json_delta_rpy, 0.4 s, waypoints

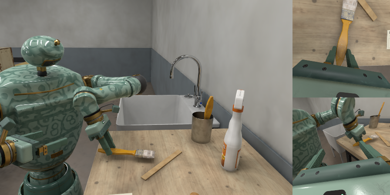R 437 -125 1030, -20 97 -16, 98 21 6, 110. L 509 55 938, 34 22 -91, 56 -83 1, 31. Camera 1047 -358 1356, -63 72 -31, 75 66 1

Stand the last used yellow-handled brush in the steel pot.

{"right": {"position": {"x": -0.1, "y": 0.1, "z": 0.0}}, "left": {"position": {"x": 12.6, "y": 32.2, "z": 118.2}, "rotation": {"roll": -19.3, "pitch": 2.6, "yaw": 19.1}, "grip": 0.00}}
